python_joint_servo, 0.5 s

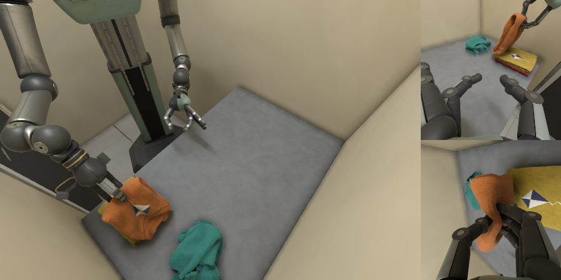R joints 25 12 -5 84 -60 -54 -144, 684 -140 206, 54 34 -77, -64 -43 -64, 6, tips 0 -4 144, 23 17 145, 0 21 147, -23 13 146. L joints -31 4 -6 113 -16 -9 88, 462 102 154, 87 -39 -30, -41 -91 0, 32, tips 0 26 145, 23 -102 129, 0 -24 146, -23 -103 129. Torso joints 907. Base. Camera 975 36 785, -53 21 -82, 39 92 -2
right.servo_j([0.443, 0.201, -0.092, 1.474, -1.054, -0.950, -2.507])
right.gripper.move(0.006)
right.move_thumb(0.000, -0.004, 0.144)
right.move_index(0.023, 0.017, 0.145)
right.move_middle(0.000, 0.021, 0.147)
right.move_ring(-0.023, 0.013, 0.146)
left.servo_j([-0.548, 0.076, -0.103, 1.972, -0.287, -0.157, 1.532])
left.gripper.move(0.032)
left.move_thumb(0.000, 0.026, 0.145)
left.move_index(0.023, -0.102, 0.129)
left.move_middle(0.000, -0.024, 0.146)
left.move_ring(-0.023, -0.103, 0.129)
torso.move(0.907)
base.move(0.000, 0.000, 0.000)

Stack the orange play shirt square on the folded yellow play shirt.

right.servo_j([0.362, 0.222, -0.059, 1.535, -1.061, -0.927, -2.523])
right.gripper.move(0.000)
right.move_thumb(0.000, 0.008, 0.138)
right.move_index(0.023, 0.014, 0.144)
right.move_middle(0.000, 0.009, 0.144)
right.move_ring(-0.023, 0.008, 0.143)
left.servo_j([-0.549, 0.076, -0.103, 1.974, -0.287, -0.159, 1.533])
left.move_middle(0.000, -0.024, 0.147)
